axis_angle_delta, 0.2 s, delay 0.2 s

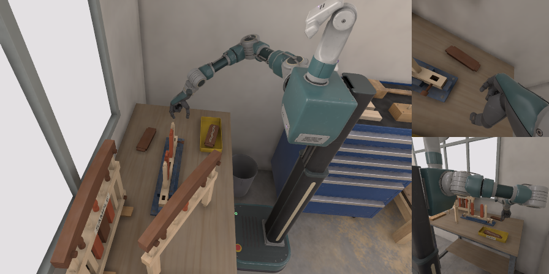R 517 -262 88, -19 18 -96, 97 -9 -21, 36, tips 14 11 124, 15 82 125, 6 44 74, -10 40 66, -21 39 60. Base. Camera 428 756 951, -4 -72 -70, -99 -4 9

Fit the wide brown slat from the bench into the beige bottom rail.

position: 9.9 1.8 -0.8; rotation: -0.42 -0.88 -0.20 9.2; gripper: 3.6; thumb: 0.0 0.0 0.0; index: 0.0 0.0 0.0; middle: 0.0 0.0 0.0; ring: 0.0 0.0 -0.1; little: 0.0 0.0 -0.1
base: 0.0 0.0 0.0
